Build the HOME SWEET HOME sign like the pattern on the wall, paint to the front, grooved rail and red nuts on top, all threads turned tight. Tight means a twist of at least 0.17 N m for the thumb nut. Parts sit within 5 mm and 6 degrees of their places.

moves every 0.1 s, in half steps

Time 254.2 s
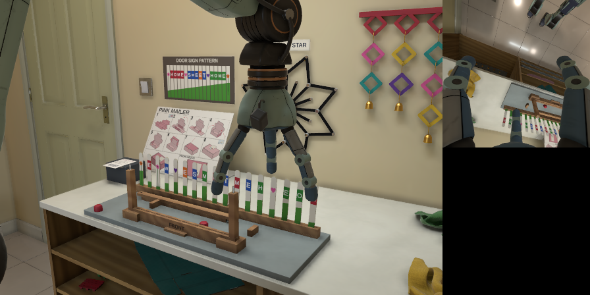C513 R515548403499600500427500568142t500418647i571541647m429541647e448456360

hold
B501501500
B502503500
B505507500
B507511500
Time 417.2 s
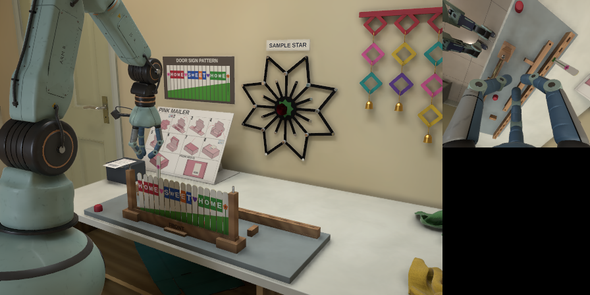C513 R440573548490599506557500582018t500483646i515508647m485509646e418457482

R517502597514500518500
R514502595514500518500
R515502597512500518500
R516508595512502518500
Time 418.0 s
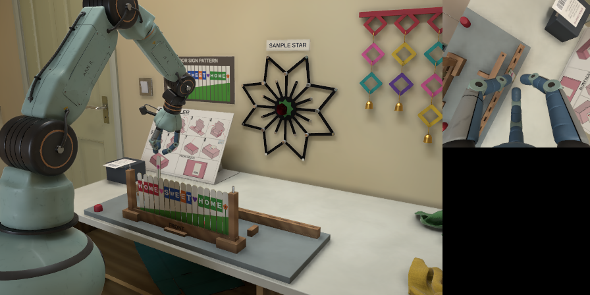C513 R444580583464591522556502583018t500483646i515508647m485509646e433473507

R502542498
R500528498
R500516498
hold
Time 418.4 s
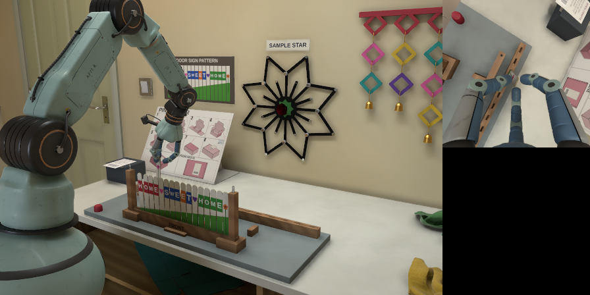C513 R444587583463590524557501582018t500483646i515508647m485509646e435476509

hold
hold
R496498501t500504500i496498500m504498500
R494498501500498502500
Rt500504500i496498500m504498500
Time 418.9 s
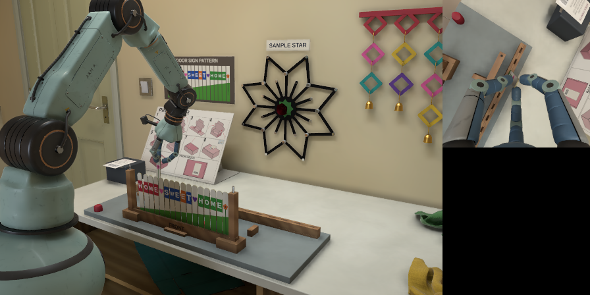C513 R444586583463590524557501582013t500485646i513507647m487507646e435476509

Rt500504500i495497500m504498500
Rt500504500m504498500
R500498500t500504500i495497500m504497500
R500492500t500500501m504497500
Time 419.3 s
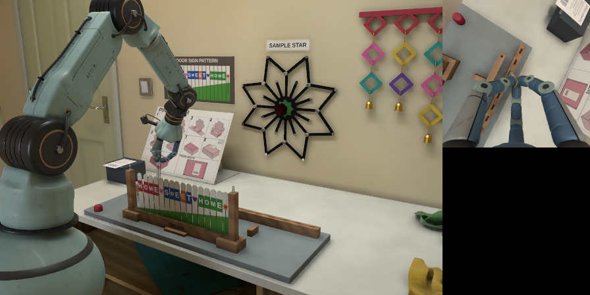C513 R444586583462589524556501583005t500489647i509505647m491505647e435476509

R502484500i498499499m501499500
R504470497t500509496i489494493m510494494
R503458493t500517490i481489486m518489486
R500452478t500522486i475485480m524486480
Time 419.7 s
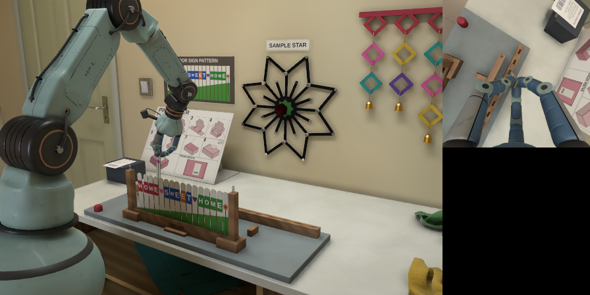C513 R444580583462589524556501583000t500491646i506504646m494504646e434473507

R496454458500500498500i477485481
R493468432499500496500i477485481m523486481
R493486412497500496500
R493498402495500497500
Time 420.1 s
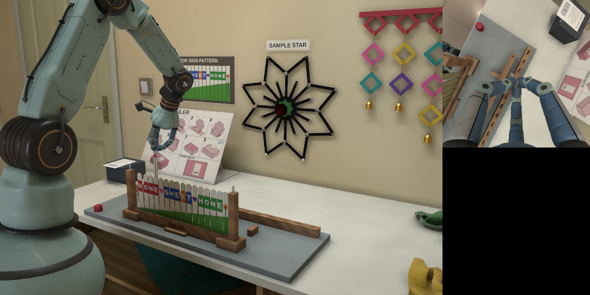C513 R443574569464590524557500582000t500492646i505504646m494504645e429465495

R492502404
R488504407495500497500
R483506410
R473508426497500496500
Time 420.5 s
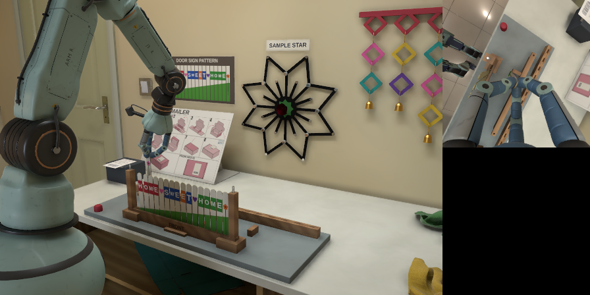C513 R441574549466591523557501582000t500492646i505504646m494504645e424458484

R471510443495500497500
R474512458495500497500
R480510469
R487506484
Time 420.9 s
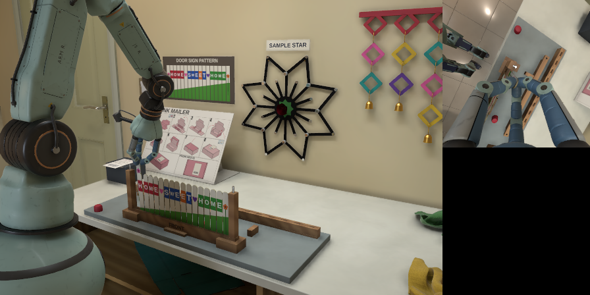C513 R435577539468593521557501582000t500492646i505504646m494504645e420456478

R495504493t500520487i478484482
hold
hold
hold
R498502500
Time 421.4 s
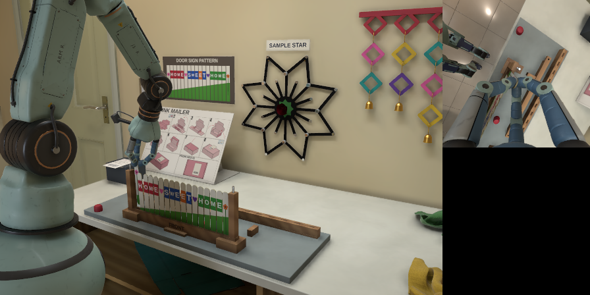C513 R434577538468593521557501582000t500492646i505503646m494504645e419456478

R498506498498498502500
R498508498497498505500
R498510498
R498510500
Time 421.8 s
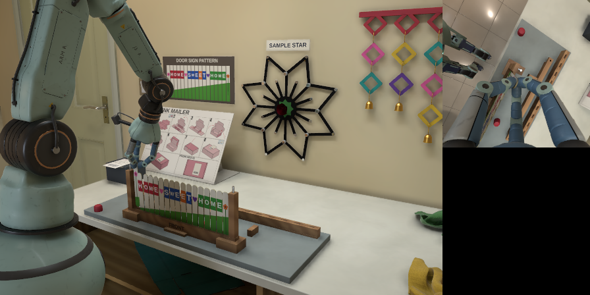C513 R434578538466592519556503582000t500492646i505503646m494504645e421456479

R500510500
R500510500
R500510498
R500510500
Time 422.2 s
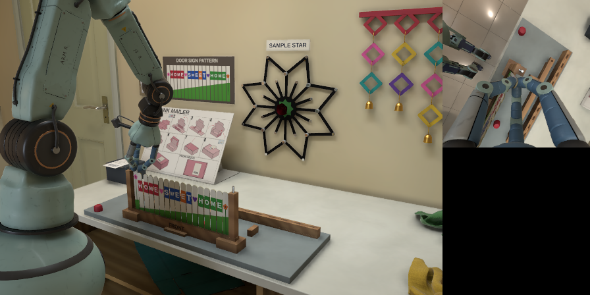C513 R434581537466592519556503583000t500491646i505503646m494504645e422457481

R500508500i479484482
R500508498503500504500
R501508496508500511500
R501510496513500516500
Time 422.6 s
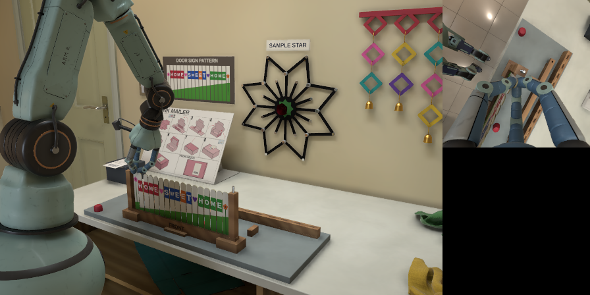C513 R434583537463590522556503583000t500491646i505503646m494504645e424458482

R501510496514502520500
R501508496516502521500
R501510496517500523500
R501510496514500520500
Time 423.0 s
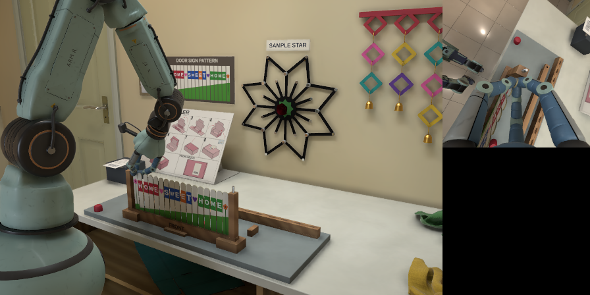C513 R434584537450580532556502583000t500491646i505503646m495504645e431461485

R502510498508500511500t499521487i476486480
R500512498t499520487
R500512500502500502500t499520487
R500510500t499520487
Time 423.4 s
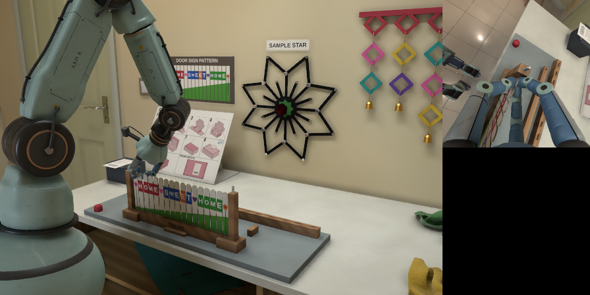C513 R434586537446577536556501583000t500492646i505504646m495504645e435463487

R500506500500500502500t499520487
R500502500500500502500t499520487
Rt499520487
Rt499520487
Rt500513493i484491489m514491490
Rt500502499i497498499m503498499
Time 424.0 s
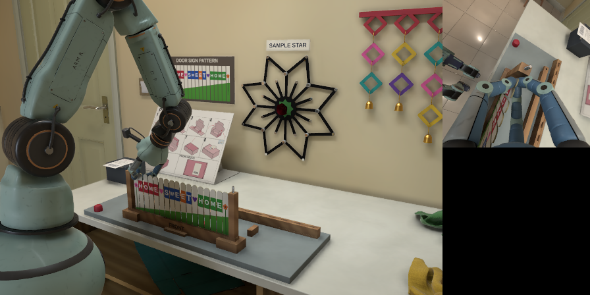C513 R434587537446576536556501583000t500492646i505504646m495504645e436464487

R500500498t500498500i501501500m499501500
R502502498t500496500i503502500m497502500
R504500499t500494500i507504500m494503500
R506496499t500493500m493503501
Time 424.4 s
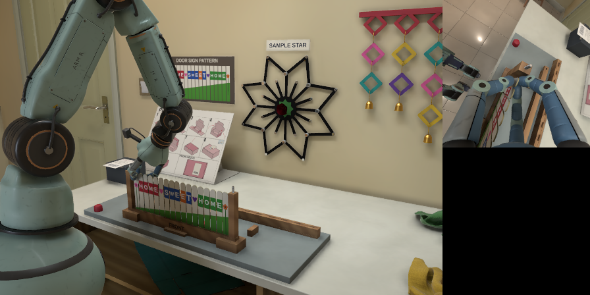C513 R435587536446576536556501583009t500486646i510507646m491507645e436464487

R506488499t500496500i506502500m494502501
R508474498i503501500m496501501
R506460501
R502450500
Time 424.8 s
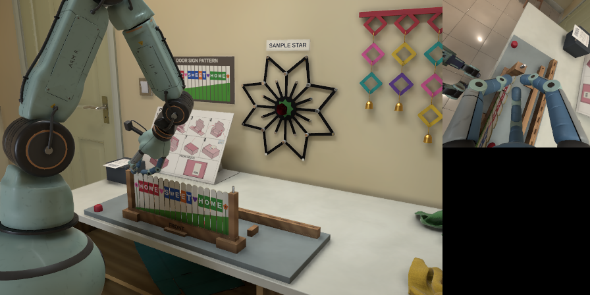C513 R436580536446576536556501583017t500483646i514508646m486508646e433461484

R500454500
R500474500m499500500
hold
hold
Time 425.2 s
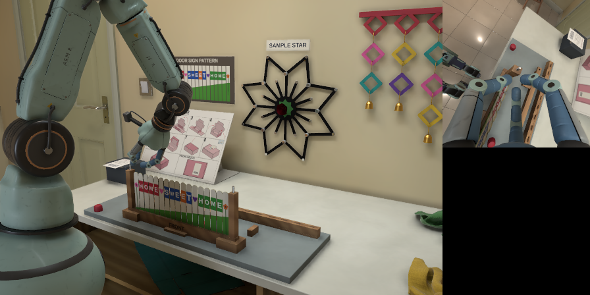C513 R436575536446576536556501583017t500483646i514508646m486508646e429459481

hold
R515492503496502489500t500490500i509505500m491505500
R534484510492502477500t500487500i512507500m489507500
R556482526490502471500
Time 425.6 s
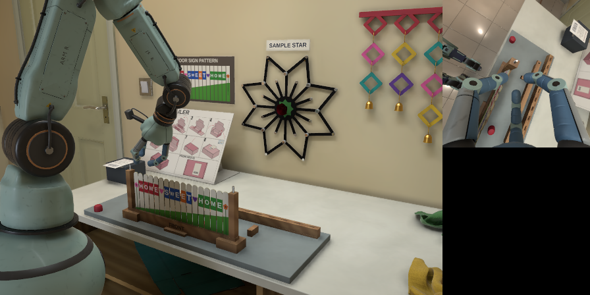C513 R441574537454583533557499582036t500473646i522513646m478513646e426458479

R576490544490502471500
R584508555488502472500
R580532556488504470500
R560558549490504469500
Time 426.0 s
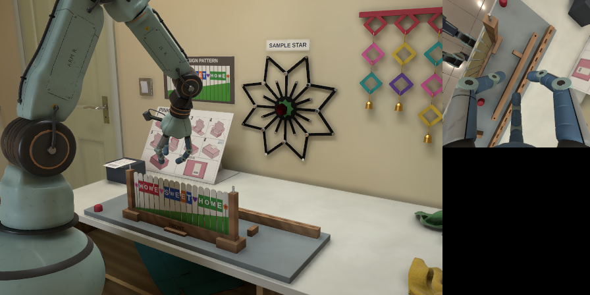C513 R459578548474593526558493581044t500470646i526515647m475515646e429460485

R542582539490502469500
R526596528490502469500
R516600519490504469500
R507592513490504469500
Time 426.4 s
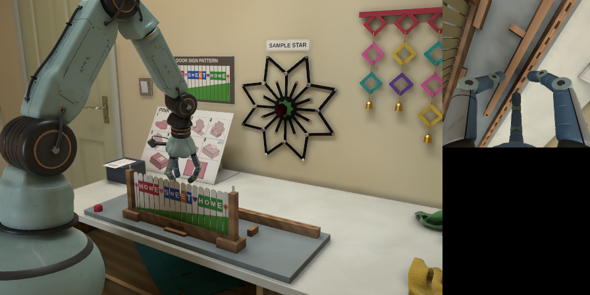C513 R465598554496598518558488581044t500470646i526515647m474515646e435468497

R502578510491502473500
R500560508494502481500
R499546506497500486500
R498526502
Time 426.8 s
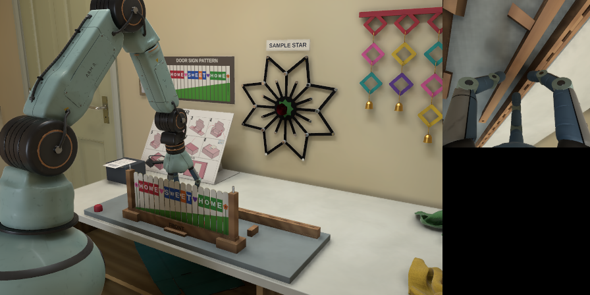C513 R466610555509599514556483581044t500470646i526515647m474515646e437474507

R500512500
hold
hold
hold
R500512500498502500500
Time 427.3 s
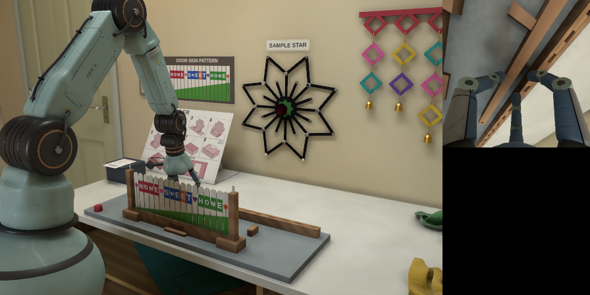C513 R466611555509599514556483581044t500470646i526515647m474515646e437475508

R500524500
R500528500500500500500
R500524498
R500516498
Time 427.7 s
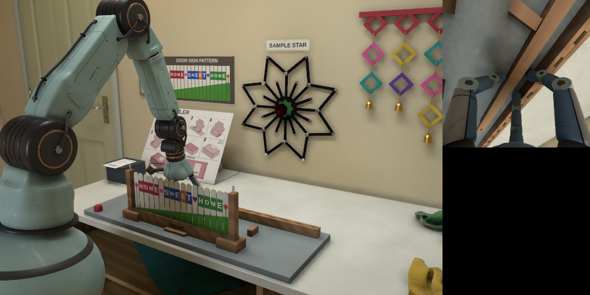C513 R466616555509599514556483581044t500470646i526515647m474515646e439478511

R500510498
R500504500
hold
hold
Rt500511500i490494500m510494500
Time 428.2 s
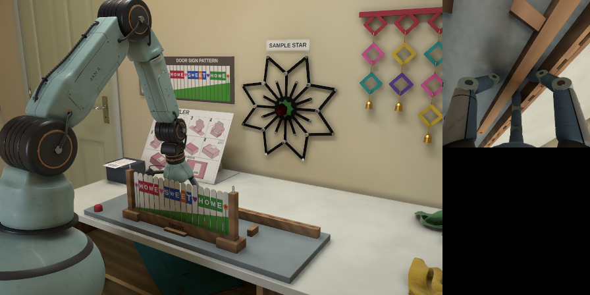C513 R466617555509599514556483581044t500470646i526515647m474515646e439479511

hold
Rt500508500i493496500m507496500
Rt500502499i496497498m504497498
Rt500507496i489493494m511493494
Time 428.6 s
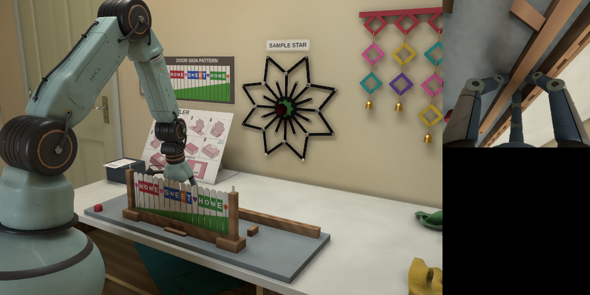C513 R466617555510599514556483581030t500477647i520512647m480512647e439479511

Rt500512494i483490490m517490490
Ri485491492m515491492
Rt500515494m512491494
R500496500i491491495m509491495
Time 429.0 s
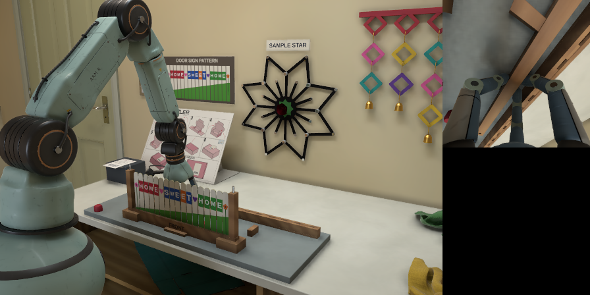C513 R466617555509599514556483581021t500478646i514510644m487510644e439479511

R500490500
R500482500t500515493
R500474500
R498462498498500500500i491490495m508490495
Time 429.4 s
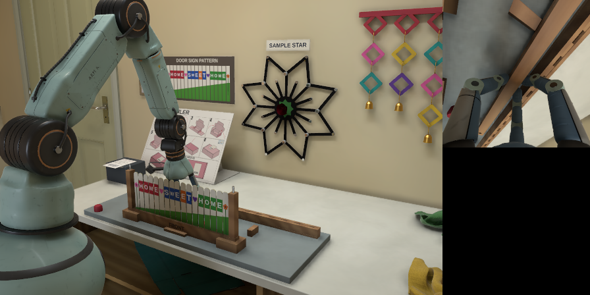C513 R466614555509599514557483581021t500478646i514510644m487510644e438477509

R497446496496500503500
R494436491494500503500i492489495m508489495
R494426489494500503500
R494420489495500505500
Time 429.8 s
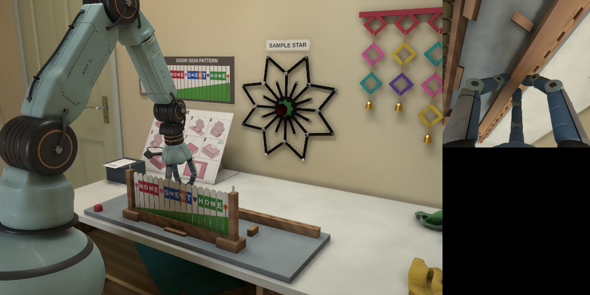C513 R465600553508599511557487581021t500478646i514509645m486510645e433469502

R494418489495500505500t500514494i488492493m512492493
R495422483494500503500
R499424474493500503500
R505430462493500505500
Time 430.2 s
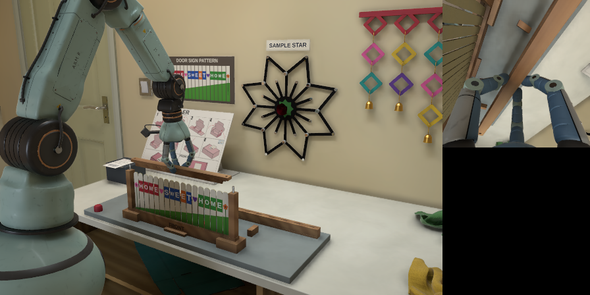C513 R463583549505600507557492582020t500478646i513510644m487510644e427462491

R511442449495500505500
R516460438494500503500i490491493m510490493
R523478428494500503500
R524492426493500503500
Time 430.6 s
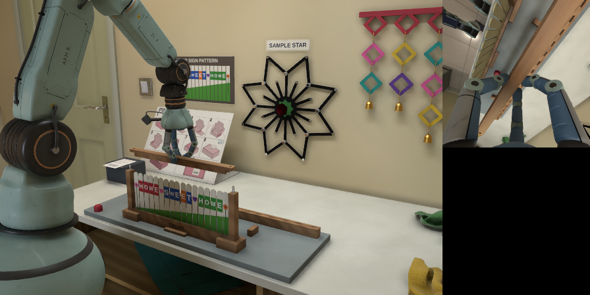C513 R467574536502600503557496582020t500478646i513510644m487510644e423457481

R524498432493500503500
R520502443494500503500
R516504458
R511504473498500500500
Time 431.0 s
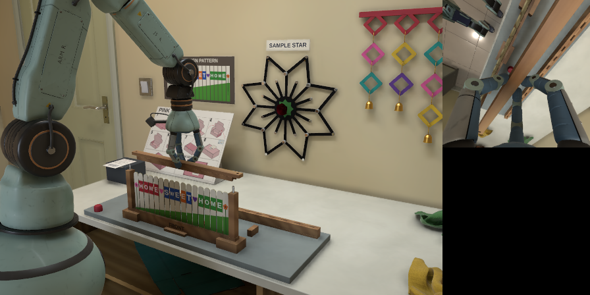C513 R471574524499600500557500582020t500477646i513510644m487509644e423456478

R506504487i491491495m510491494
R501502496
hold
hold
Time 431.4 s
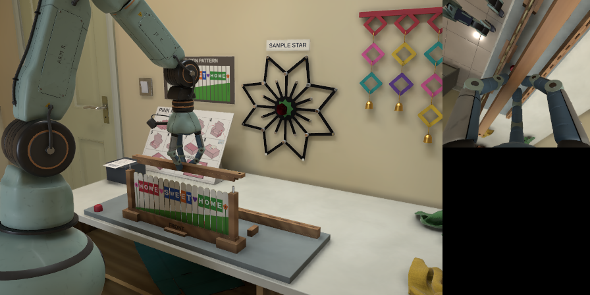C513 R472575522499600500557501582020t500477646i513510644m487509644e423456477

R495500493496500499500
R489500486494498499500
R484500483496498499500
R484500481496498499500
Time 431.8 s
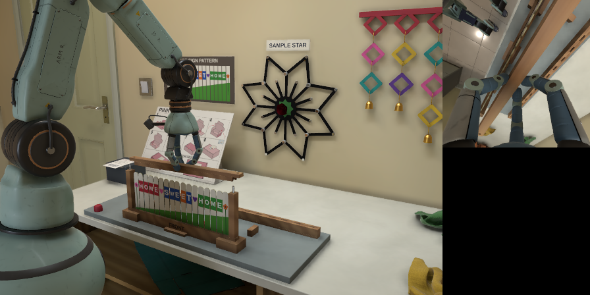C513 R470575519500600497557503582020t500477646i513510644m487510644e422456476

R484502481i491490494m509490494
R486506482
R492506489
R497504496
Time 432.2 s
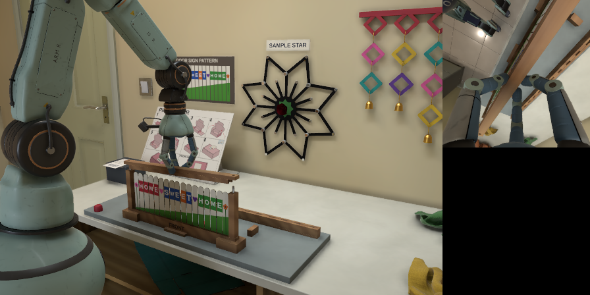C513 R467576516500600496556503583020t500477646i513509644m487509644e420455475

hold
hold
R500500500
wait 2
R502500500502502500500
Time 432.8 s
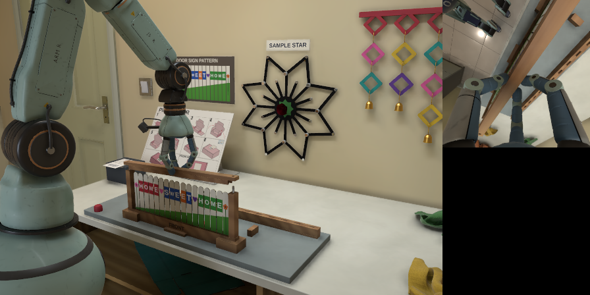C513 R467576516500600496556503583020t500477646i513509644m487509644e420455475

R504498497504502501500
Rt500515493i491490494m508489494
hold
R500500500500502500500
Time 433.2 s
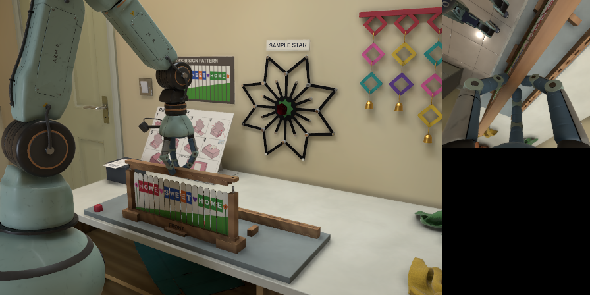C513 R467576516500600497557502582020t500477646i513509644m487509644e420455474

hold
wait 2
R498502500
R496504501
R498504500
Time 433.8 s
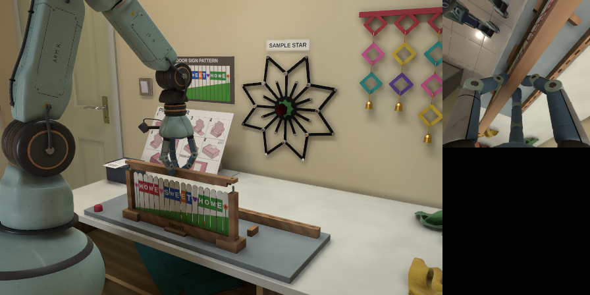C513 R467577516500600498558502582020t500477646i513509644m487509644e420455474

R500506500
R500506500
R500506500
Ri492489494
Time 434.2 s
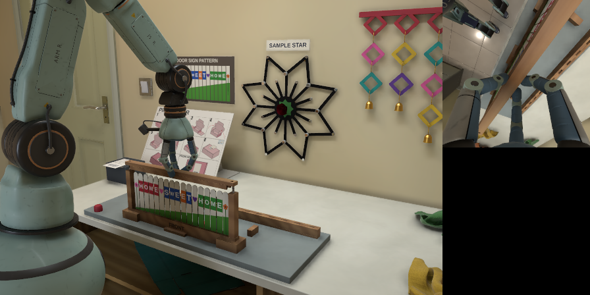C513 R467578516500600497557502582020t500477646i513509644m487509644e421455475

hold
hold
R500494500500498498500
R500488500497496496500
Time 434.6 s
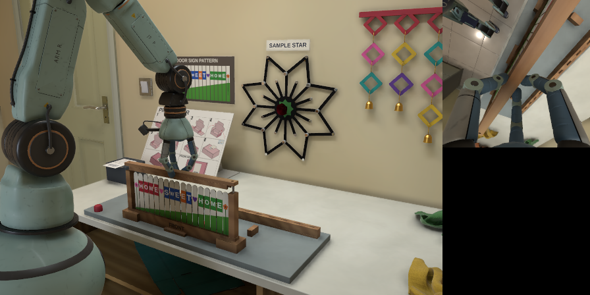C513 R467578516500600497557502582020t500477646i513509644m487509644e421455475

R502490500
R502494502
hold
R500498500t500516493m507490495
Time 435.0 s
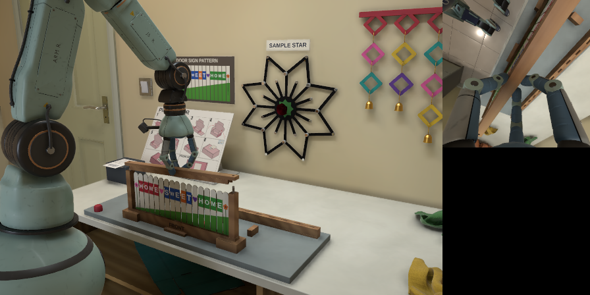C513 R467576516501600496556502583020t500477646i513508644m487508644e420455474

hold
hold
R500498500500500502500t500515493i489493493m511493493
R502498500
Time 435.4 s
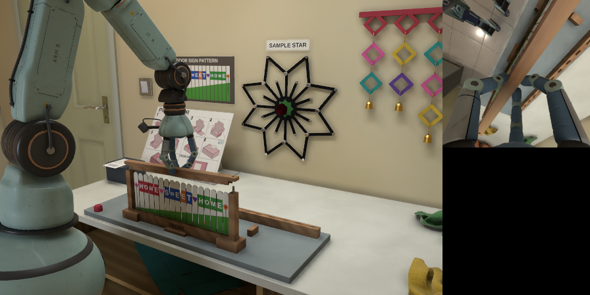C513 R467576516501600496556502583020t500477647i513509644m487509644e420455474

R502498500500502502500
hold
hold
hold
